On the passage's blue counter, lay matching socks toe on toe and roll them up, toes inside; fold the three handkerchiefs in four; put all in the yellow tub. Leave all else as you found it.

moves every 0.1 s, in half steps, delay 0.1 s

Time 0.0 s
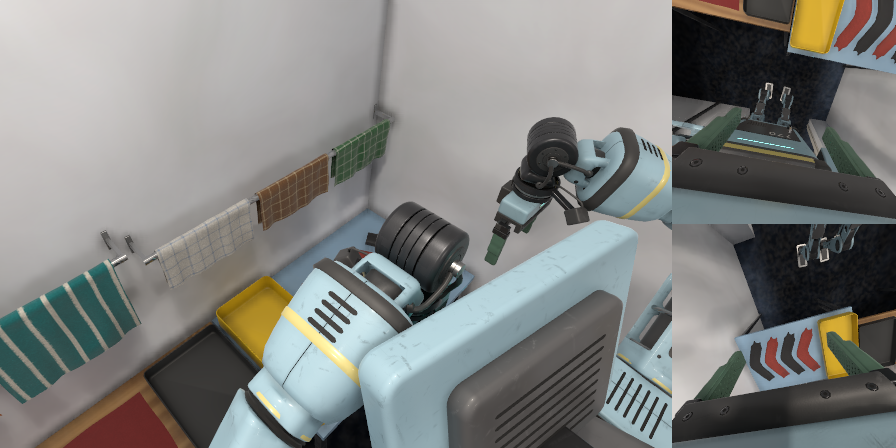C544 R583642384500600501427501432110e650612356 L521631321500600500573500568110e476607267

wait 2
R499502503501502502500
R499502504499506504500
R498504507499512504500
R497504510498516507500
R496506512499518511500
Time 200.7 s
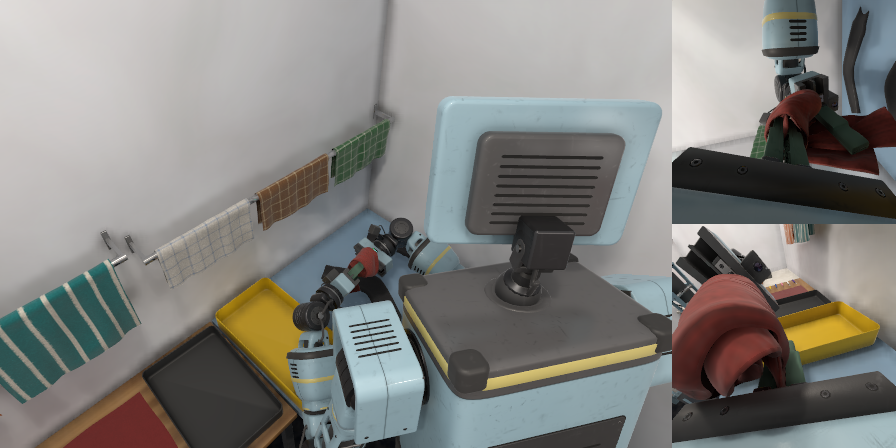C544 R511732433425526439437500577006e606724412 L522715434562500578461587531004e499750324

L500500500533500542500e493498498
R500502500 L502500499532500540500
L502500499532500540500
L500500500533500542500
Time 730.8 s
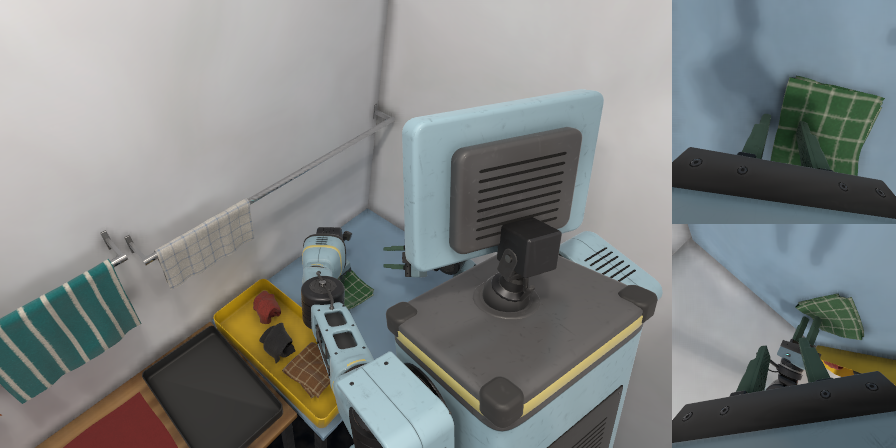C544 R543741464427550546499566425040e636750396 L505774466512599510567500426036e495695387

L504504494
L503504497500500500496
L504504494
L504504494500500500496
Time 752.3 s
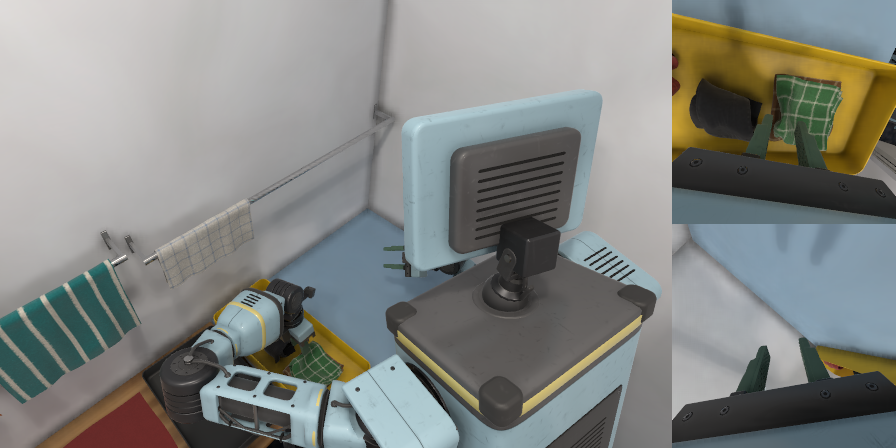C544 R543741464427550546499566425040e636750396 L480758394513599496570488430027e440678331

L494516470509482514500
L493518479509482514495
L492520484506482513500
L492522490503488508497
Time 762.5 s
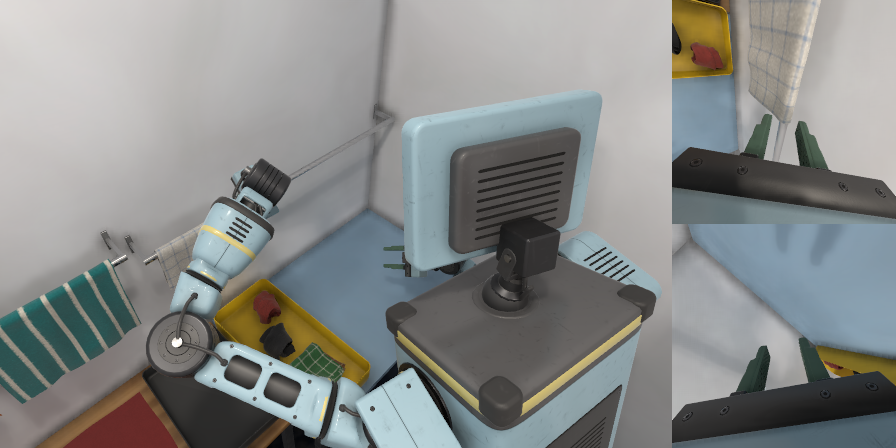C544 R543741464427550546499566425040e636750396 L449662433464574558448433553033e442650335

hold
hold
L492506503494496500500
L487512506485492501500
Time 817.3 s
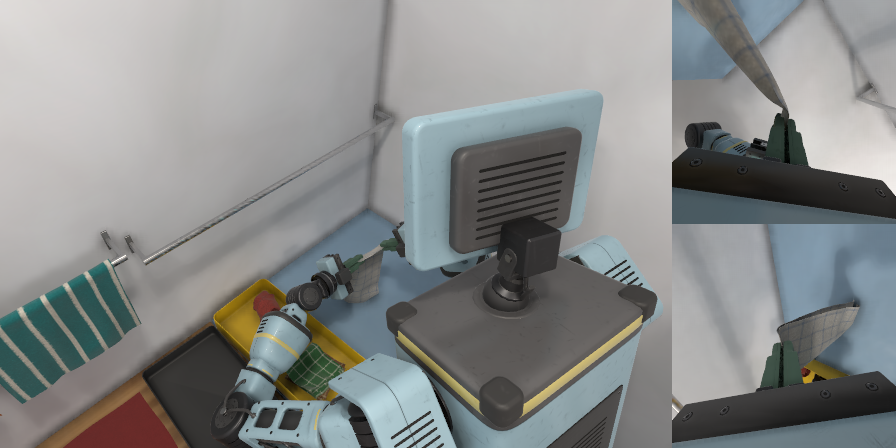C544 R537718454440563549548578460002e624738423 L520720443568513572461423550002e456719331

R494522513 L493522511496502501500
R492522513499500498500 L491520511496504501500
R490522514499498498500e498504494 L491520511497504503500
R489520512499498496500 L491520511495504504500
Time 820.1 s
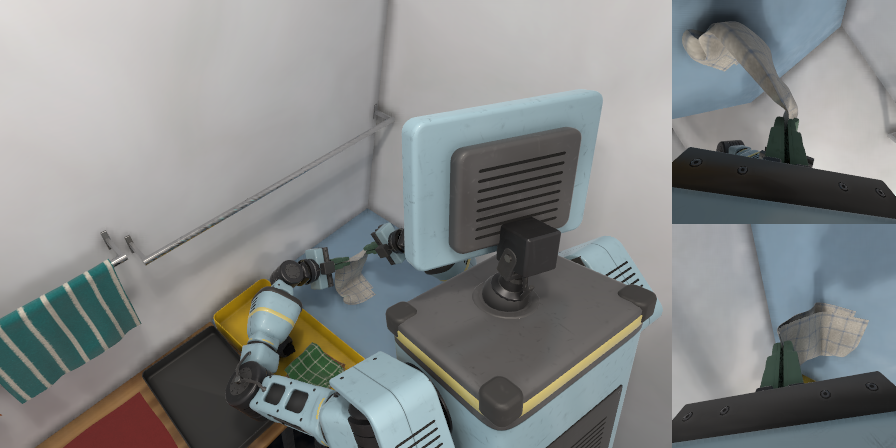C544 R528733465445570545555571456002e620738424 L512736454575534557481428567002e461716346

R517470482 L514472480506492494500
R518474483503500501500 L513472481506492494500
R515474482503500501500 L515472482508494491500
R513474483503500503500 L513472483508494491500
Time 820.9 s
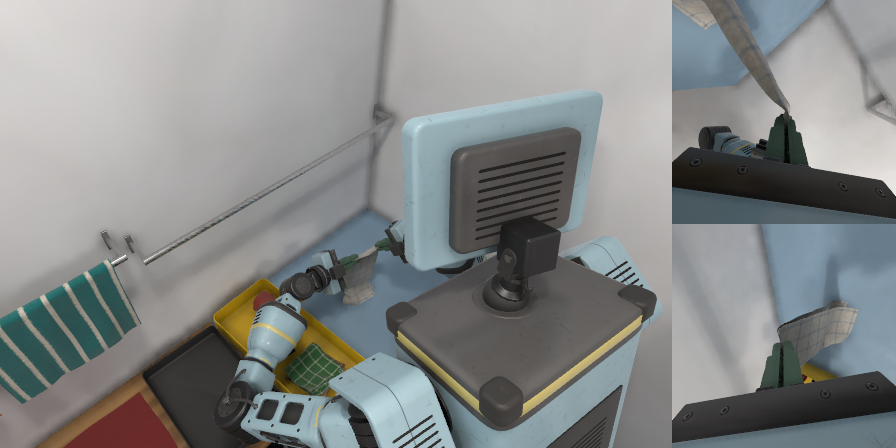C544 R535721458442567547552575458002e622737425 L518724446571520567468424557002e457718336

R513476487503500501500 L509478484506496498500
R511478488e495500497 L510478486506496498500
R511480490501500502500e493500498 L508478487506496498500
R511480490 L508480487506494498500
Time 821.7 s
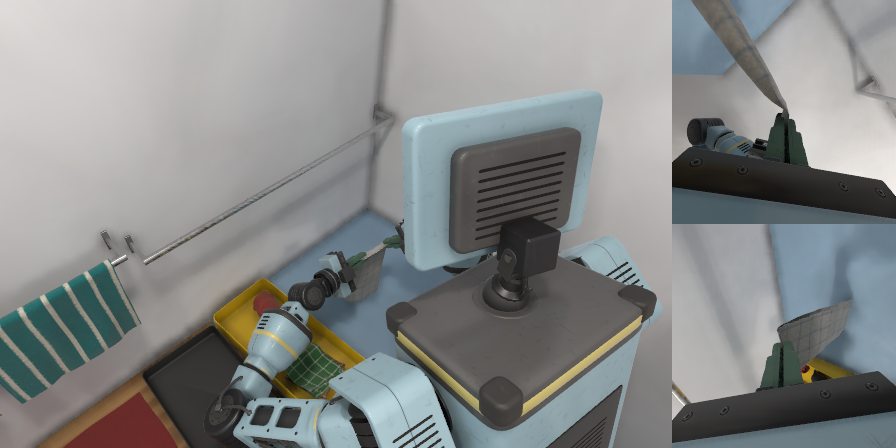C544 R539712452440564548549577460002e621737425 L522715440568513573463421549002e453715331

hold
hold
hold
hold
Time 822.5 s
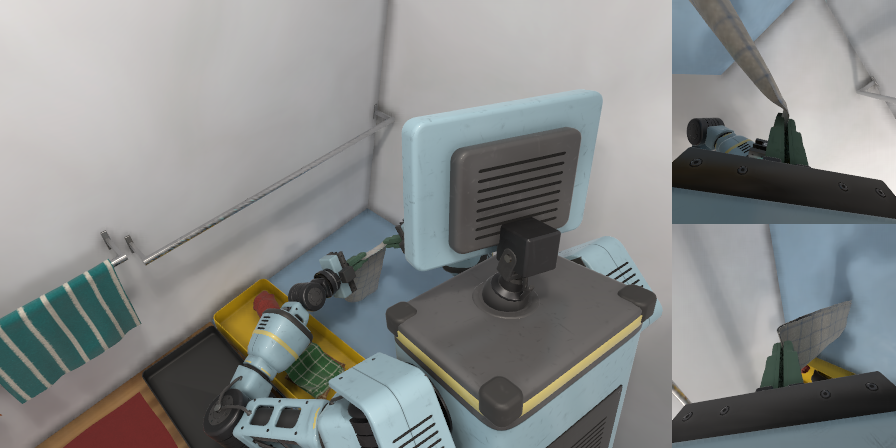C544 R539712452440564548550577460002e621737426 L522715440567513573462421549002e453715331

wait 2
R501512502 L496512501
R501524502 L496522501
R499526504 L496524501
R497522505 L494520502
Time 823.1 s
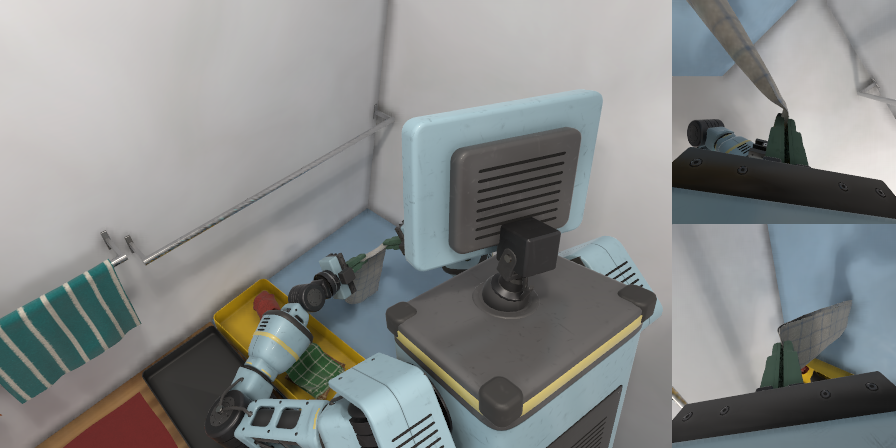C544 R539714453440564548550577459002e623737425 L522717441568513573462421549002e454717330

R496518508 L493518504
R493516511 L491514510
R491512516 L487510513498502501500
R489512518 L486510515
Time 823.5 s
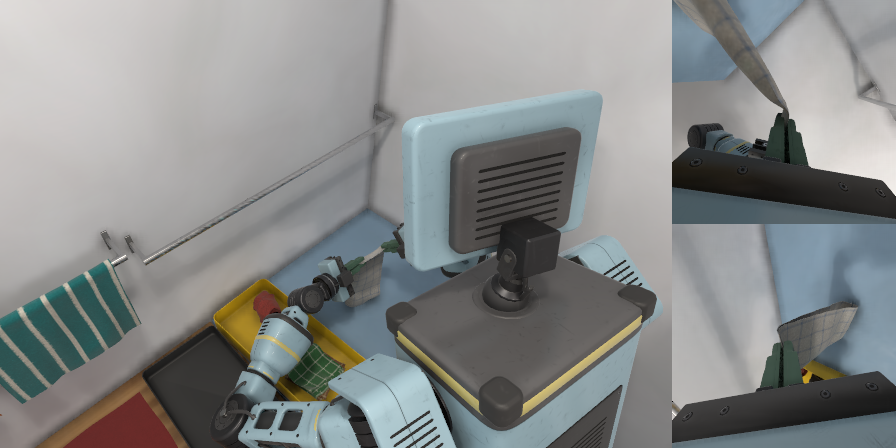C544 R538718453440564548550577460002e624738423 L521721441567513573462421549002e456719330

R487510519 L485510518499502503500
R486510522 L483510518499502503500
R484510522 L483508518
R486512520 L483510518498502501500
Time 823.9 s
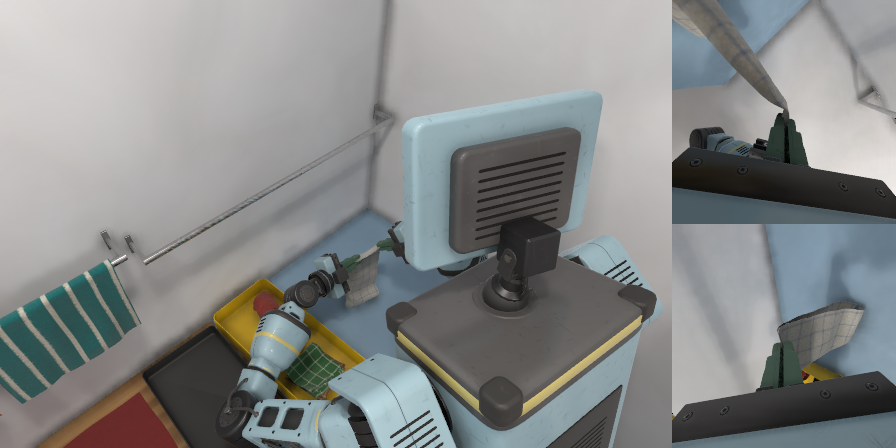C544 R535720457440564548550577460002e624738424 L518723445568514572464421550002e458721333

R487514517499500498500 L484512516496502501500
R489514517497500497500 L486514515495504504500e498490518
R489516517496500495500 L486516515493504504500
R489518518 L486516515493506504500
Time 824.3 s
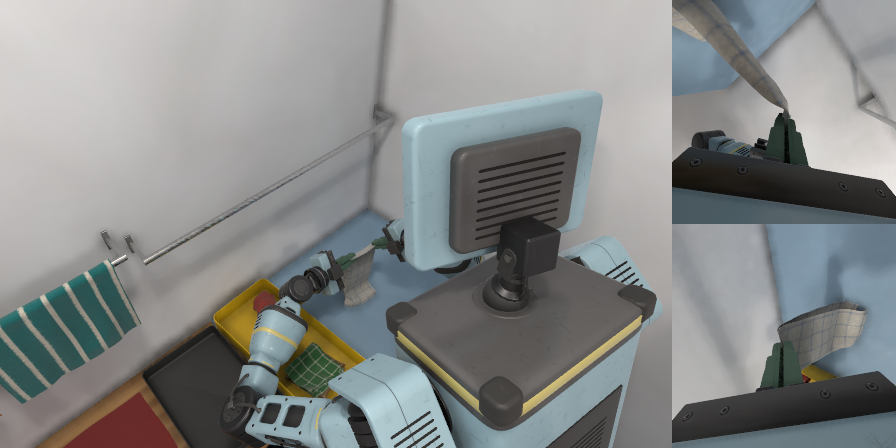C544 R532723461441565547550576459002e622737425 L515725449569517570466422553002e459720336

R489520518499500496500 L488518515493506504500
R489520517498500494500 L488520515495504504500
R489520517 L488522515495504504500
R489522517497500497500 L488522515493504504500
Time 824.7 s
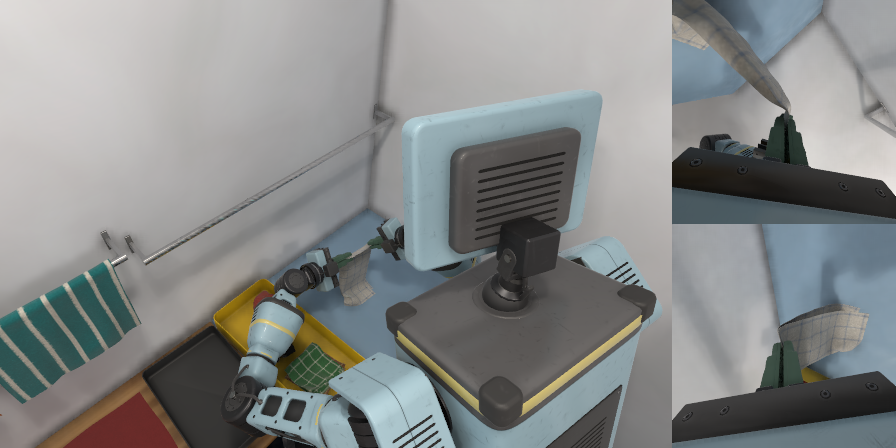C544 R530727465443568546553574457002e621736426 L513729452571522566470424558002e460719340

R489522517496500495500 L486520515494504506500
R490520514 L488520515495504504500
R494512508 L492512509496504501500
hold
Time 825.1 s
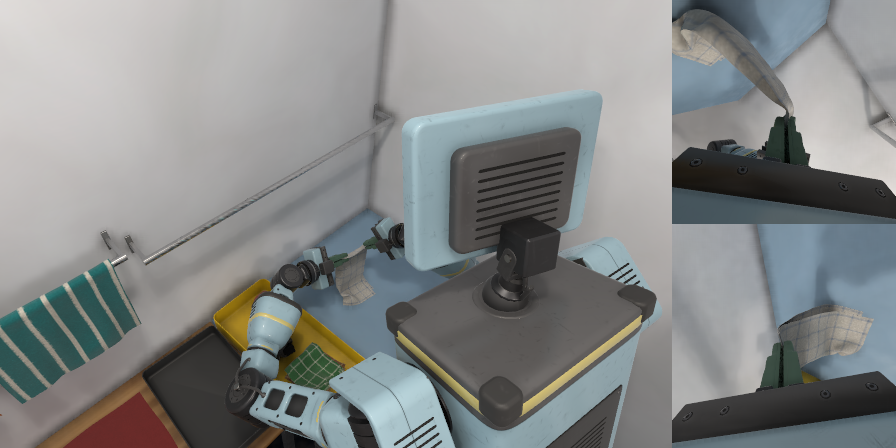C544 R527731468444570544555571456002e619736426 L510734456573527563474426562002e461719345

R500500500
hold
hold
hold
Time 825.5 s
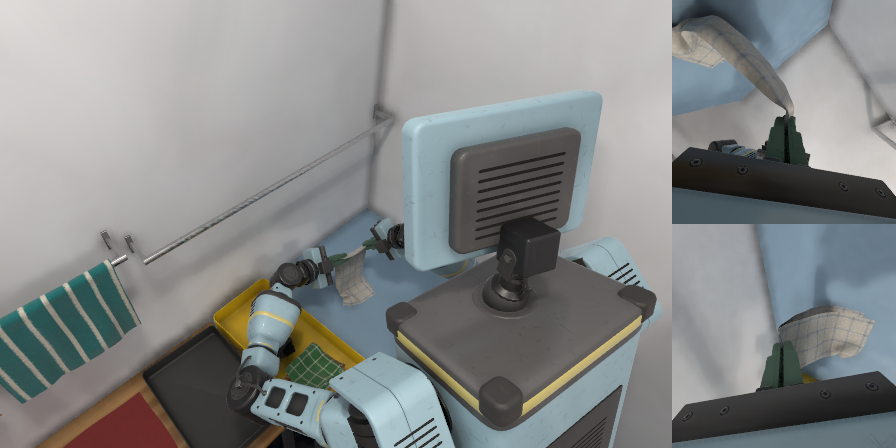C544 R527732468445570545555571456002e619736426 L510734456573528562475426563002e462718345

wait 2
R496500506499500498500 L495500504501500502500
R489498512 L489500510
R488498515e482494502 L487500513503500503500
R488500515499502498500 L489500512
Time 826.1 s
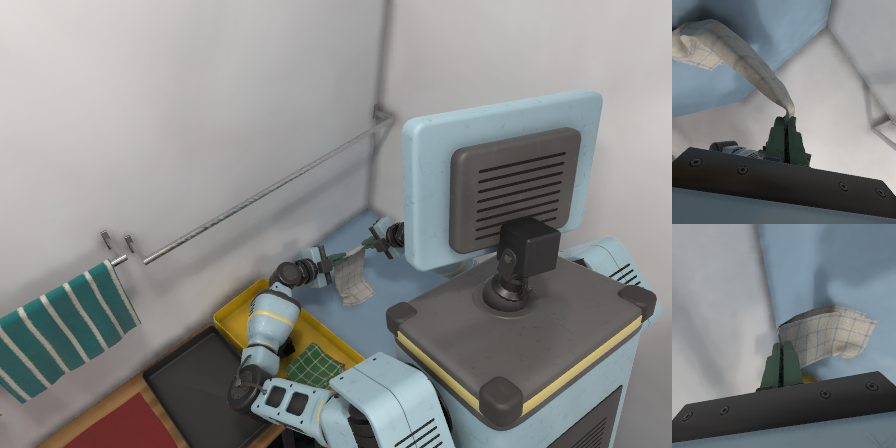C544 R526731469445571544555571456002e618735427 L509734457573528562476426562002e462718346

R489500512 L489500510
R489500512499500498500 L487498513503500501500
R487500513 L487500513503500503500
R488500515497500499500 L487498513
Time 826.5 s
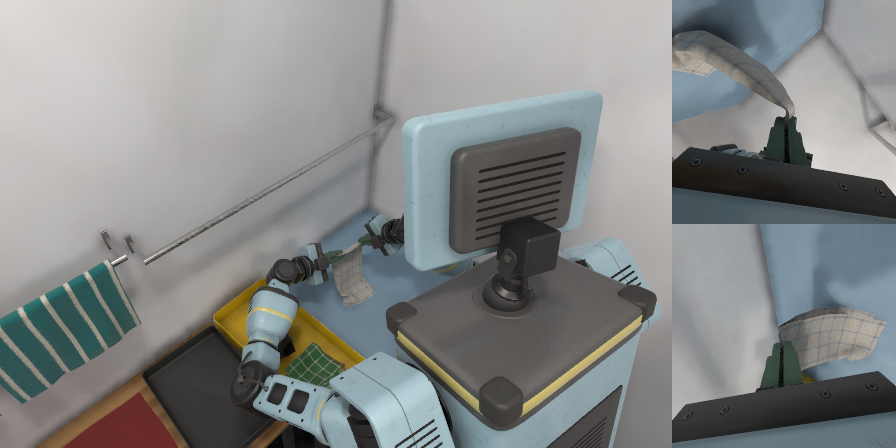C544 R523731472446571544555570455002e615734428 L507734459572528563476425561002e463718348

R489500512 L487498513503500503500
R489498512499500498500 L487498513
R489500512 L489500510
R489500512499500498500 L489500510501500502500
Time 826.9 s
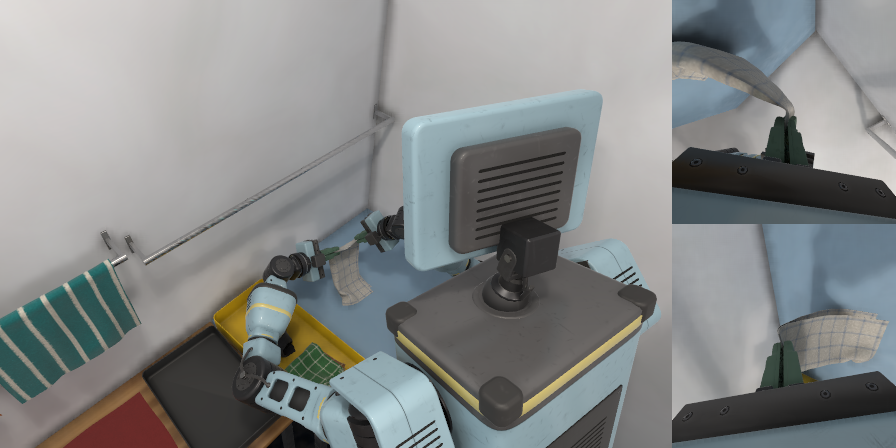C544 R521731474446572543556569454002e612732429 L504734462572528563478423560002e464717351

R494500508 L494500506
L497500503
R500500500
hold
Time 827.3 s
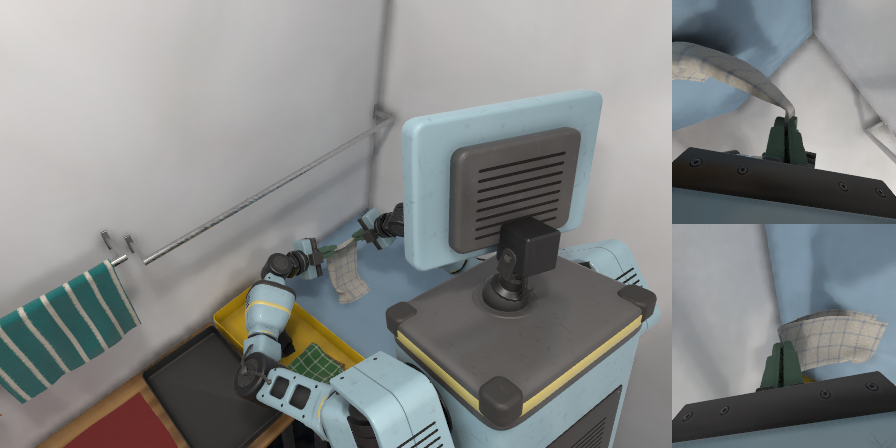C544 R519731476447573543557568454002e610731430 L502734464572529563479422559002e464716352

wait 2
R496510501 L496510501497502505500
R492520503 L492520503495504510500
R492524503 L491524503493506511500
R492520501499500498500 L490522501493508511500
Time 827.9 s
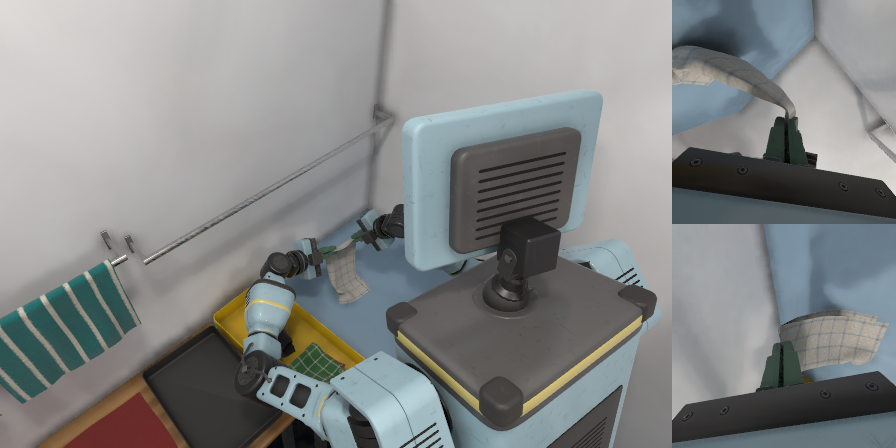C544 R519733477447573543557568454002e610731430 L502735464572531562481422560002e465715353

R494520500 L493522498493508511500
R494520500 L496520499494506513500
R496522499 L496522499494506513500
R497522497 L495520497493506511500
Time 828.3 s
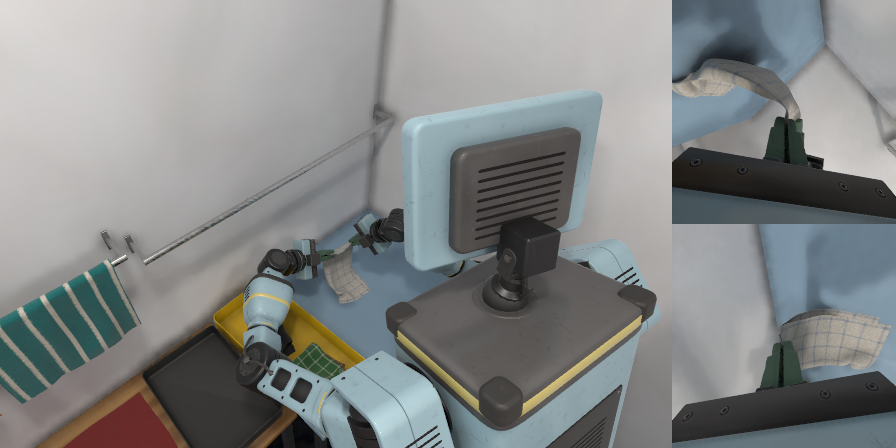C544 R517738477448574543557568454002e610732429 L500741464572541556492425565002e465713357

R497520497 L497520497493506511500
R497520497499500498500 L497520497493506511500
R499520496 L499520496495506510500
R500522494 L500518494498506511500
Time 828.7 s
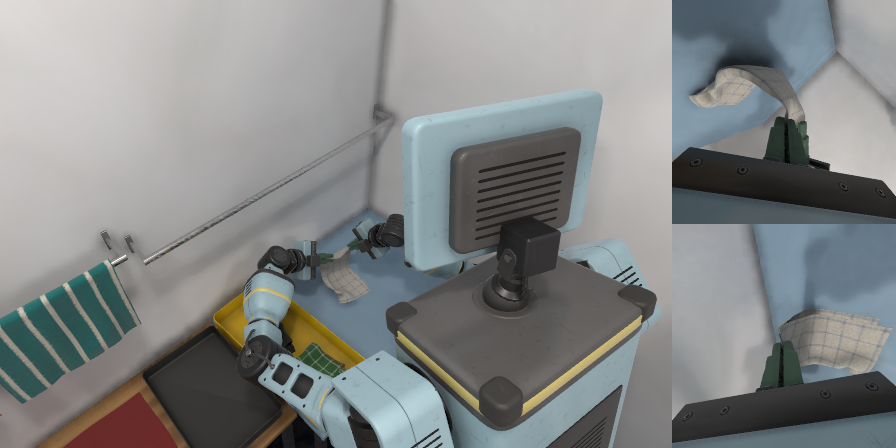C544 R516742476448574542558567454002e610733427 L499745464571549551501428569002e466711359

R504522492 L503518490499506511500
R507520489 L505516490499506511500
R506518487 L507518489499504509500e492494496
R507518489 L507516489499504509500
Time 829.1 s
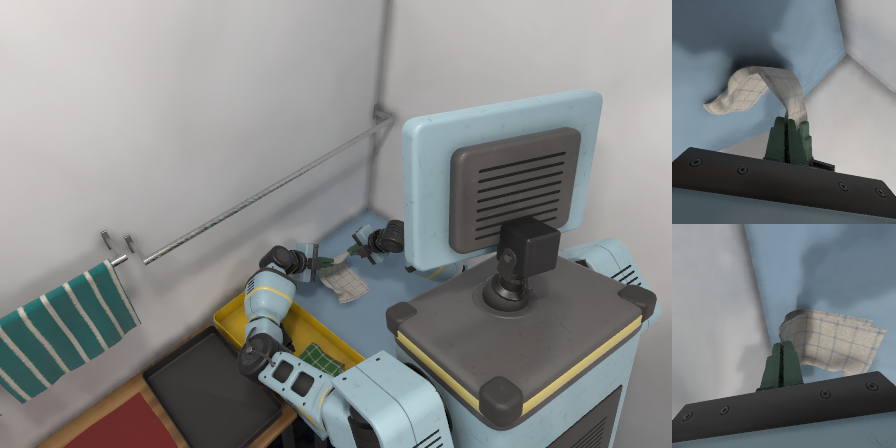C544 R516747475448574542558567454002e612735425 L500749462569555547510429570002e466710360

R504510492 L504510492
R501504497 L501504496499502503500
L499502498
hold
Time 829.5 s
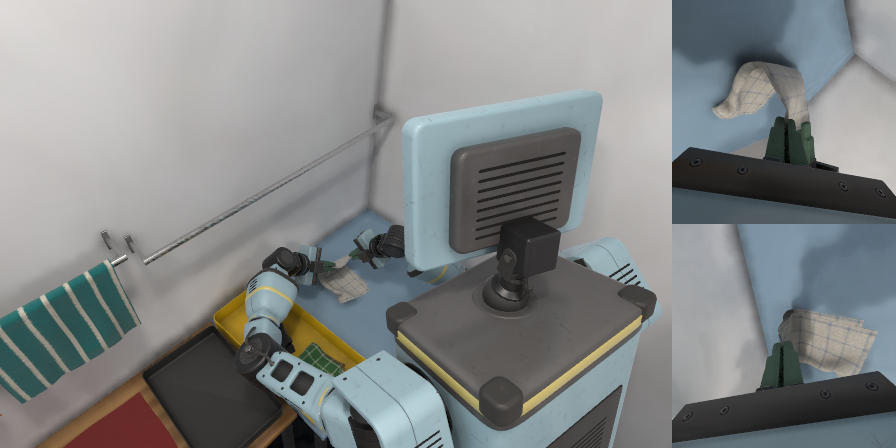C544 R517749473448574543558567454002e613736424 L501751460567559545514430570002e465709359

R500500500
hold
R501504497 L501502497501500502500
R505510490501500502500 L505510490501504508500
R509516484501500504500 L508516485498506513500
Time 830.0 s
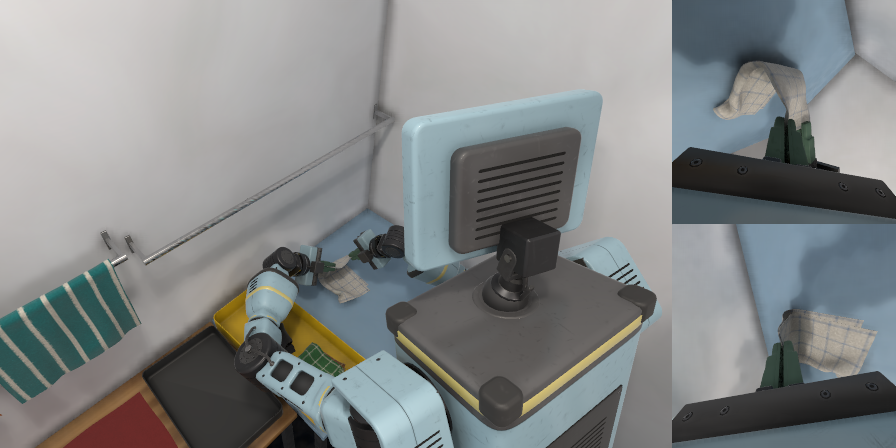C544 R517750473448574542558567454002e613736424 L501752460566560545515430570002e465709359

R509518484 L509516484498506513500
R510518486503500503500 L508514487498506513500
R508518487 L508516487498506513500
R508520487503500503500 L508516487499508515500
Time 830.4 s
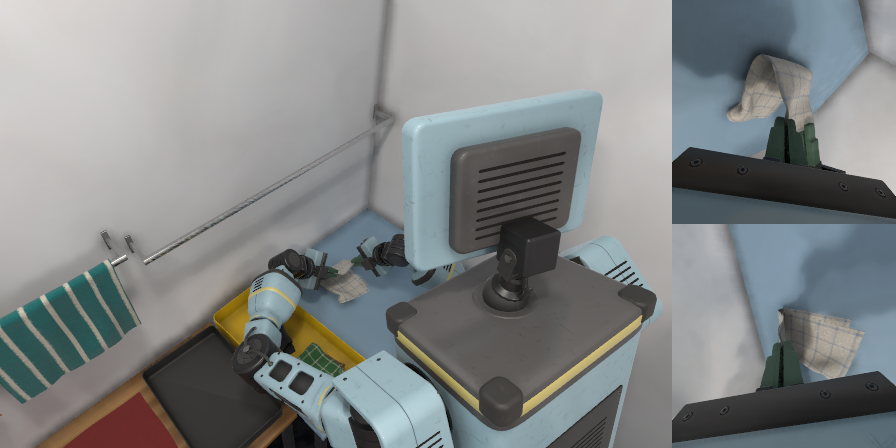C544 R519754469446572544556569455002e617739421 L503755457562567541525433570002e463709358

R508518487 L508518487499508515500
R508518487501500502500e512512479 L507516489498506513500
R507516489501500502500 L507516489498504511500
R505516490503500503500 L505516490498504511500
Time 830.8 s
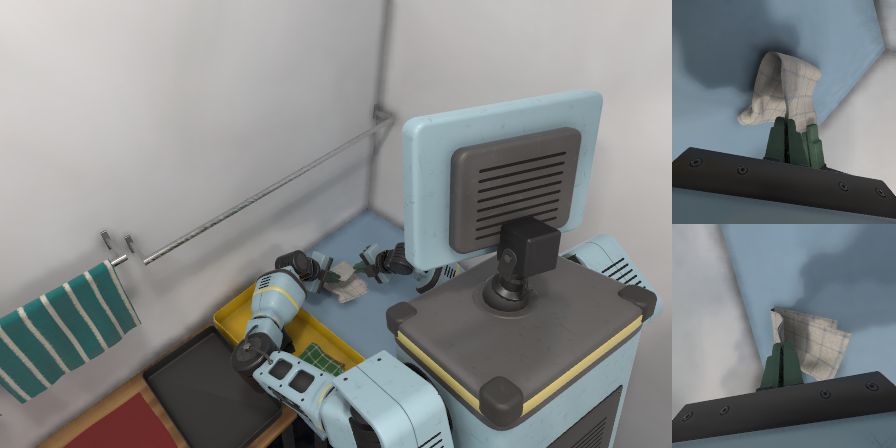C544 R521758466445571544555571456002e620742417 L505759454557573538535437569002e463708358

R505516490 L506516487498504511500
R507518489501500502500 L505514490498504513500
R507516489501500502500 L506516492498504513500
R507516489503500501500 L506516492498504511500
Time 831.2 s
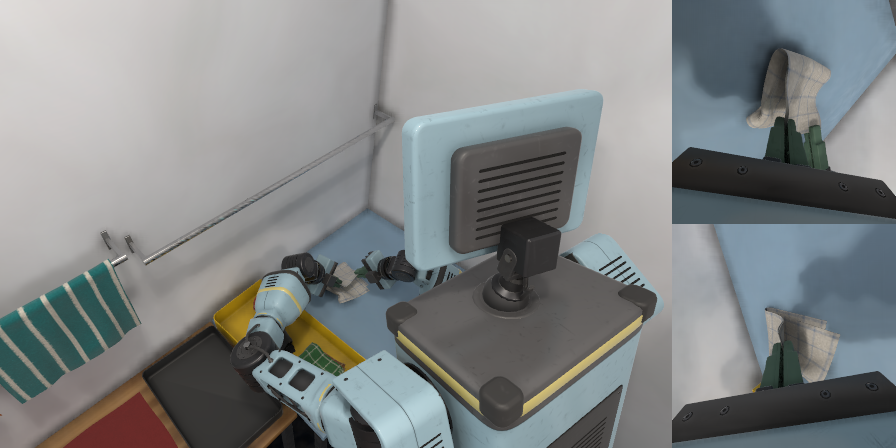C544 R522761464444569545554572457002e623743414 L506762452551579535543442569002e463707358

R505516490503500503500 L506516492498502511500
R504516492 L506516492498502511500
R504516492501500502500 L506516492498504511500
R504512494 L504512494499504509500
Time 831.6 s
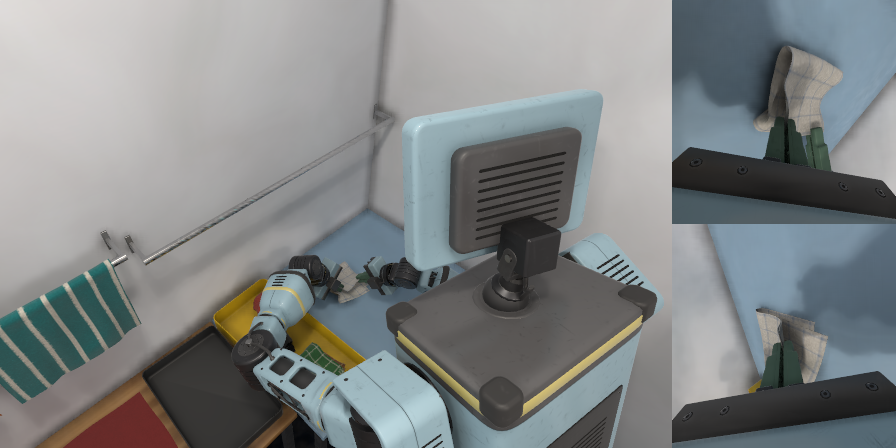C544 R523764462443567546553574458002e625745411 L507766450545583533549447569002e463707359

R503508497 L501506497
hold
hold
R501504497 L501504497
R504506494501500502500 L504506494
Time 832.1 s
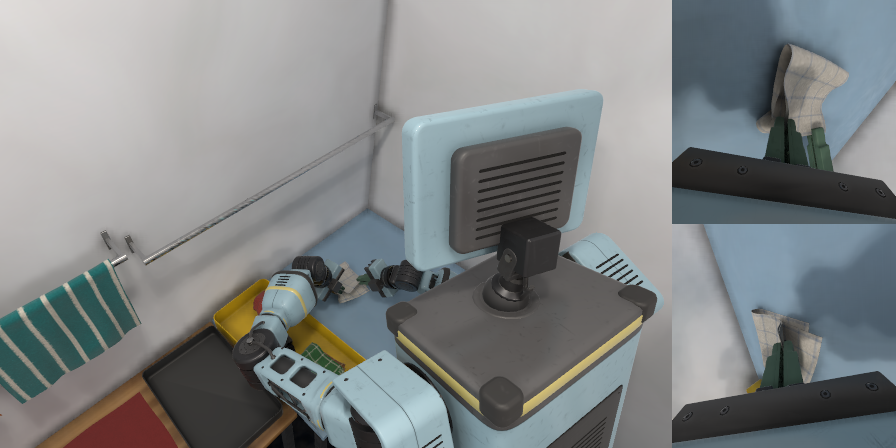C544 R524766462442567546552574458002e627745411 L508767450543585532552448568002e463707360

R506508492 L506508494
R506508494503500501500 L506506494
R506510494 L506506494
R506510494 L506506494
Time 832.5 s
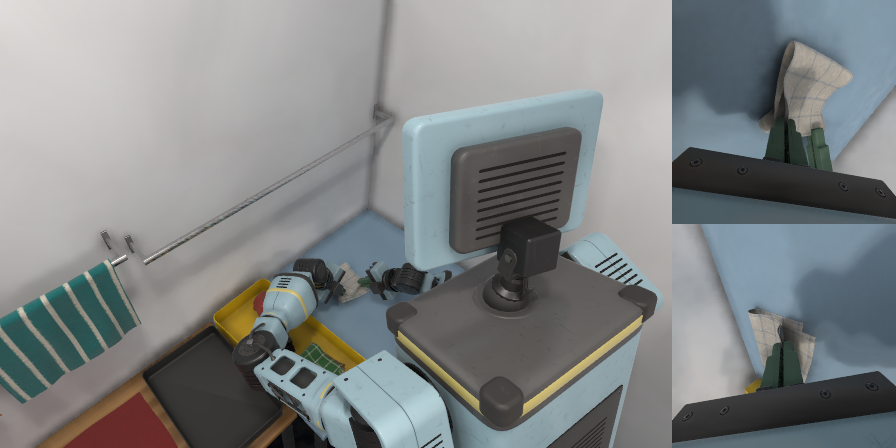C544 R525767460442566547552575458002e628746409 L508768449543585532552448568002e463708359

R506508494 L504508494
R504508494501500502500 L504506494
L503504497
hold
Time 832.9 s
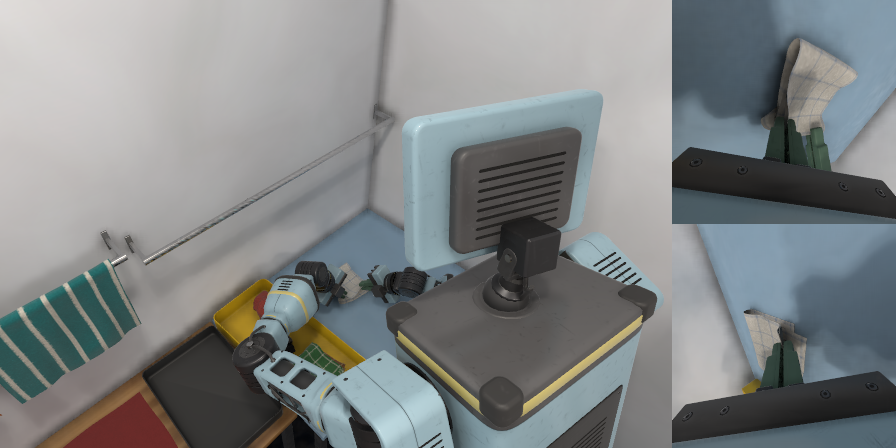C544 R526769459441566547551575459002e630747407 L510770448543585532552448568002e463708358

hold
R499498503500500500510 L503500503500500500510
R497496503500500500512 L504498505500500500512
R497494503 L504496505
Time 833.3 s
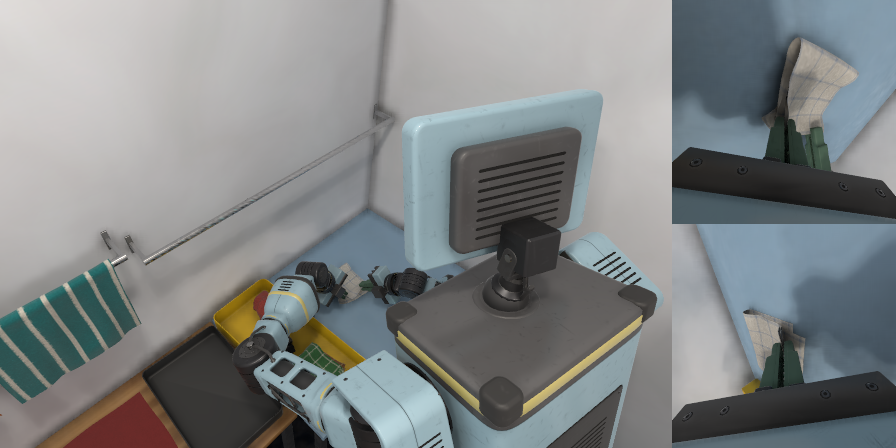C544 R526770459441565547551576459003e630747407 L510770447543585532552448568002e463709358

R496494501 L501494504
R500494500 L501494502
R503494497 L497492499
R507494496 L495492497
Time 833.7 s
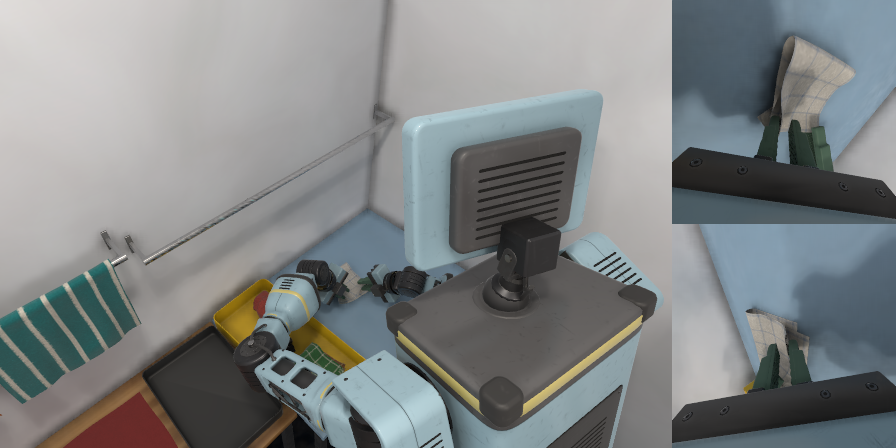C544 R525768459441565547551576459014e629746408 L511769448543585532552448568014e464708359

R510494492500500500503 L492490496501500502503
R511494490 L492488494
R513492489 L491486492
R513490489 L491486492e485486494
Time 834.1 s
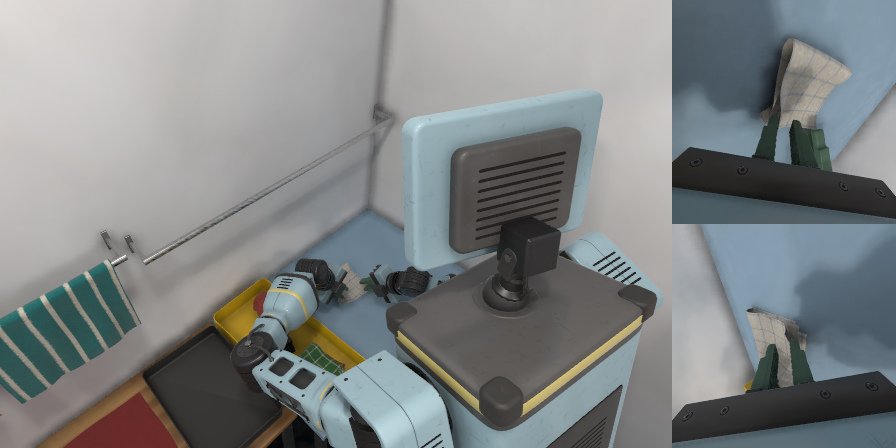C544 R527767458441565547551576459017e631747407 L509767448542585532552448568017e462707358

R513490489500502500503 L491484492
R511486490 L491480492
R511480490500500500500 L491476492499500498505
R514478491 L491472492
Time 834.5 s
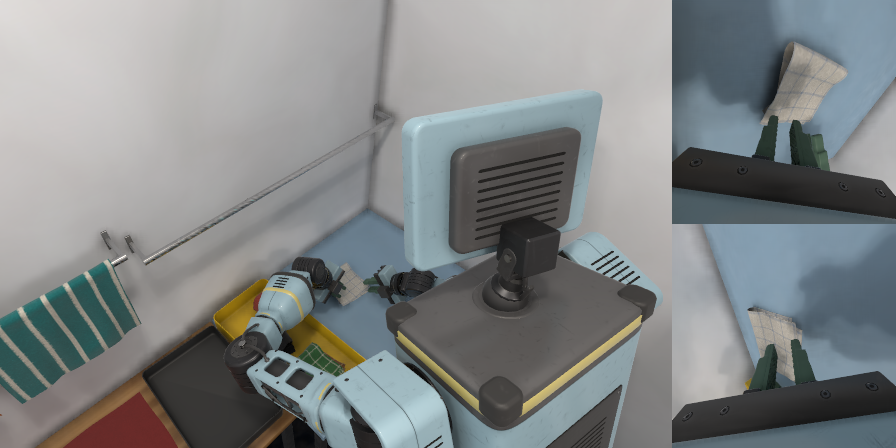C544 R530764455441565548550576459020e634747406 L507763446542585532552448568017e459705357

R514478491 L491472492
R508484493 L494482496
R501494497500500500503
hold
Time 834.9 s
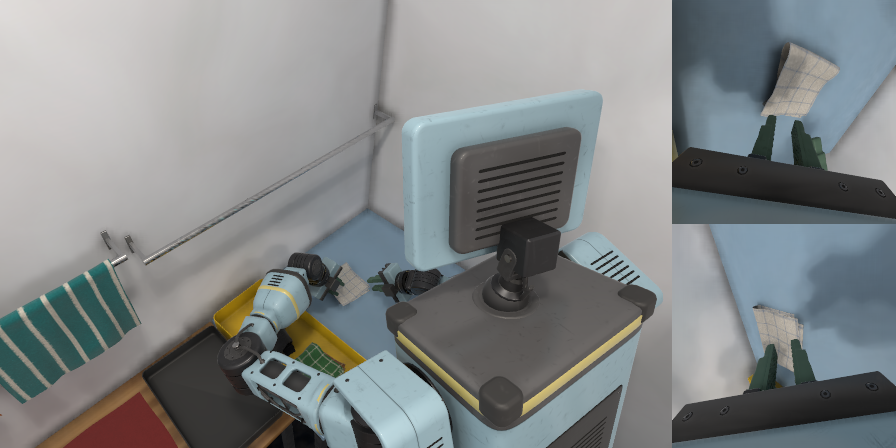C544 R533760454441565548551576459020e636747406 L506758445543585532552448568022e457703355

hold
hold
hold
R503488503499502503500 L499496509504516505500
R506478506496502506500 L499492515506530511503
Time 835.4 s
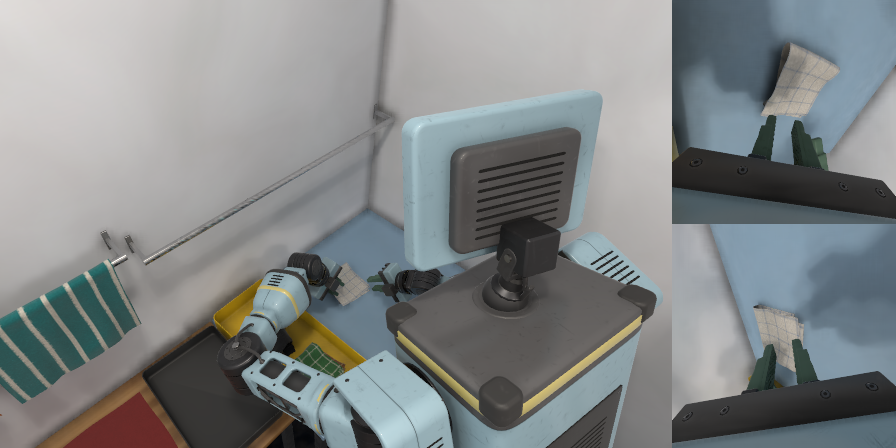C544 R533760454441565548551576459023e636747406 L506758445543585532552448568022e457703355

R510474509496502508500 L498488520507534515500
R510474509496502508503 L498490518507536515505
R509472508496504506500 L498490520508536512500
R509472508494504506500 L498490520508534512500
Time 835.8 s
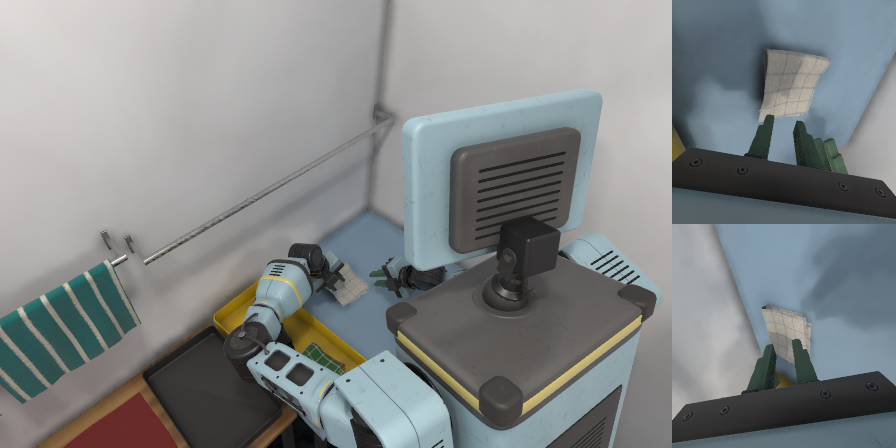C544 R534755455439564547546577456026e637746408 L505756448542587526571451551027e460700361

R507472508494504508500 L498490518508534512500
R509474508496502508503 L498490518508536512504
R509474508496502508500 L498490518506536513500
R507474508496504508500e499500498 L498490520507536515500
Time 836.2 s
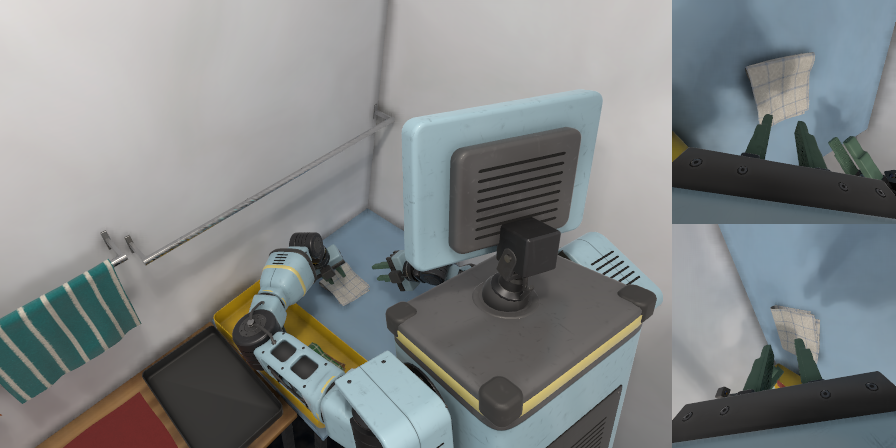C544 R536749457437562546541578452029e638746409 L505754452540589520585455528031e464698367

R507472508496504508500e497500499 L498490520509534514500
R508472506496502508503e501498502 L498492518508534512503
R509474508496504508500 L498490518508534512500
R509474508494504506500 L500488519509536514500
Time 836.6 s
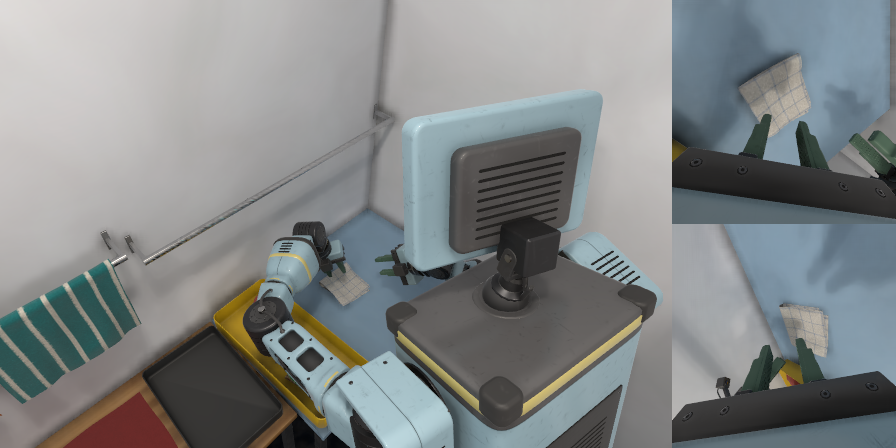C544 R538743458434560546535578449032e638745409 L504752456536592515593463502034e469694373

R509474508494502506500 L498490518507536515500
R508472510496502508503 L496490518506534513504
R508472510496504508500 L498492518508534512500e523478524
R509472508496504508500 L498490520509536514500e522478522
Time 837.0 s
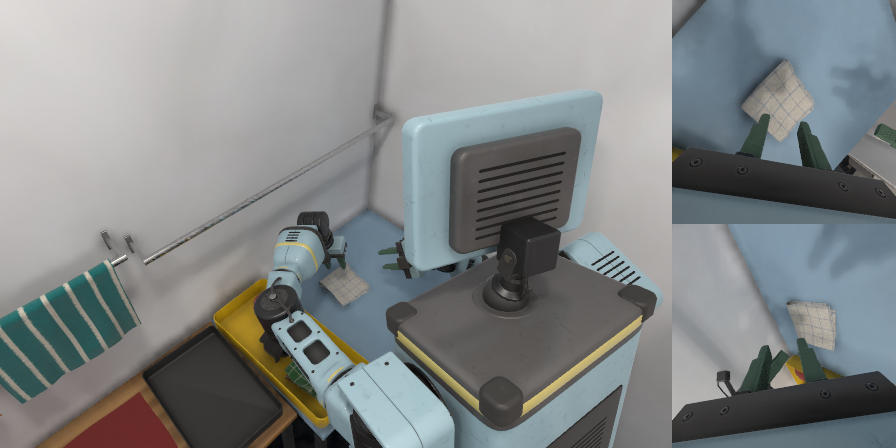C544 R540737460432558545530578445035e639745411 L504750460530595512593473475038e474691378

R509474508496504508500 L498488520509536514500e524482521
R509476508496502506503 L499492517506534513504
R507470508496502508500 L498488520506534513500
R507472508496504508500 L498492518508534512500
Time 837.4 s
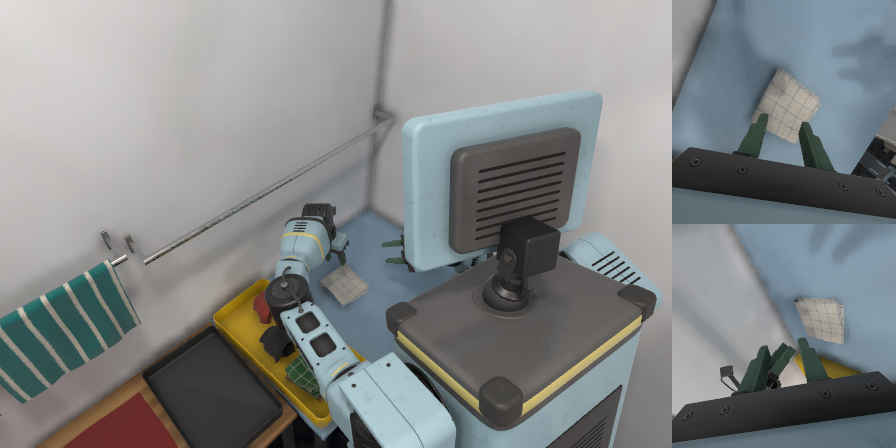C544 R542731462430556545525578442038e639744412 L504747464524597510585484450042e479687383

R509474508496504508500 L498490518508536512500
R506474506496502506500 L498490518508534512500
R506484504497502503500 L499494511505520509500
R501494502499500503503
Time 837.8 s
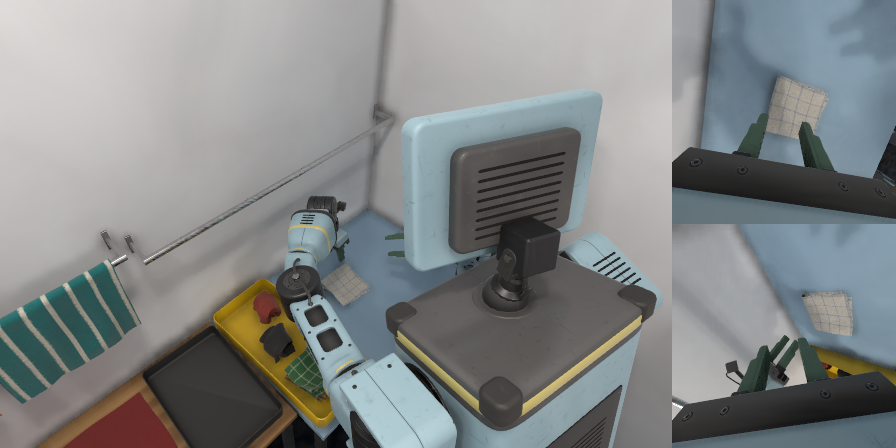C544 R543726463428553545519577439038e639743414 L503745468518598510570494429042e485684386

R500500500
R500500500500500500500 L500500500500500500500
hold
hold
